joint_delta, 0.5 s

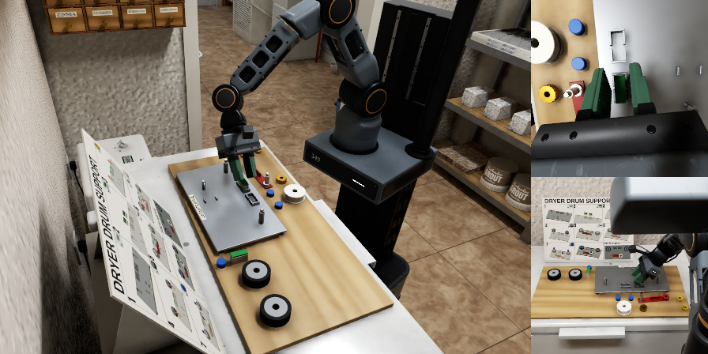R joints 14 27 107 46 55 55, 519 1 75, 16 57 -80, 98 -19 6, 25. Torso joints 458. Camera 1056 629 657, -57 -58 -58, -74 67 6

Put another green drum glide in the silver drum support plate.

R405483431304465263497
